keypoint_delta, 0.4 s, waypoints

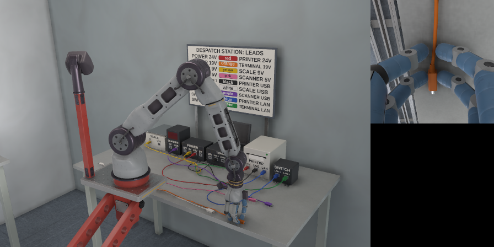R 174 846 1308, 0 100 -1, 63 1 78, 7, tips 19 -11 147, 18 12 146, -18 13 147, -18 -13 147. Base. Camera 1661, -1 31 95, 100 4 0

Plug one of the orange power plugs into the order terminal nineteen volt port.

R500502501503501505495500494t500508500i500493500m500501500r500500499 B500500500
